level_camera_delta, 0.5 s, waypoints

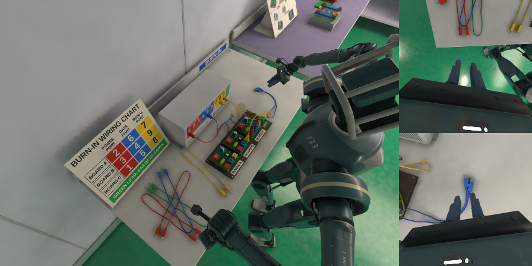R 437 977 1042, -57 82 6, 11 0 99, 22. L 53 826 153, -6 100 6, 79 1 61, 22. Base. Camera 1055, 1 82 57, 100 -1 0

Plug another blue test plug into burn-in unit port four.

R412543518494519466497 B500500500
